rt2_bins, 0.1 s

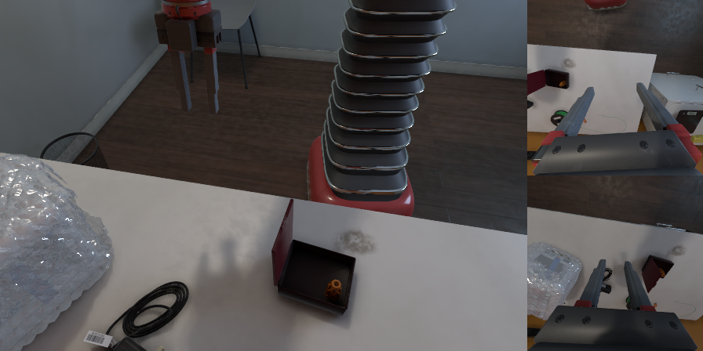R 608 -520 264, 13 -3 -99, 12 99 -1, 34. L 713 37 381, 0 0 -100, 0 100 0, 80. Camera 1026 -393 569, -66 -4 -75, -4 100 -2

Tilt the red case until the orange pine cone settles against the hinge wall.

0 142 140 135 126 122 124 146 128 128 128 128 128 128 0
